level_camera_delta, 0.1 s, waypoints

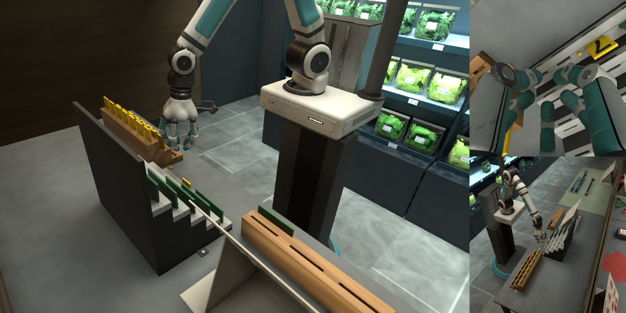R -158 485 809, -8 99 -11, -73 -13 -67, 31, tips 0 -24 147, 23 -7 147, 14 19 147, -14 19 147, -23 -7 147. Base. Camera 627, 2 55 84, 100 -3 0

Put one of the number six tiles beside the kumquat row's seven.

R441483584500500499499t500500500i501501500m500500500r500500500l500500500 B500500500
